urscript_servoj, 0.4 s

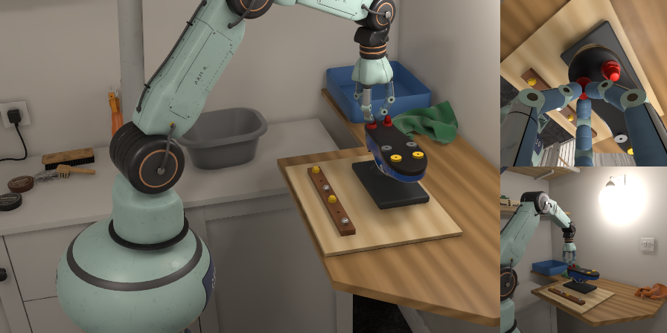R joints -29 27 82 -4 65 88, 482 263 1069, 0 0 -100, 53 -85 0, 7, tips 0 -11 146, 10 5 145, -11 7 146. Torso joints 291. Base. Camera 184 -1139 1690, 0 89 -46, 100 -4 -7
servoj([-0.5027, 0.4723, 1.4233, -0.0643, 1.1396, 1.5374])
rq_move(242)
set_thumb([0.000, -0.011, 0.146])
set_index([0.010, 0.005, 0.145])
set_middle([-0.011, 0.007, 0.146])
set_torso([0.291])
set_base([0.000, 0.000, 0.0000])

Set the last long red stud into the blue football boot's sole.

servoj([-0.5005, 0.4697, 1.4249, -0.0638, 1.1411, 2.4184])
rq_move(255)
set_thumb([0.000, -0.004, 0.142])
set_index([-0.002, 0.003, 0.139])
set_middle([-0.003, 0.000, 0.141])
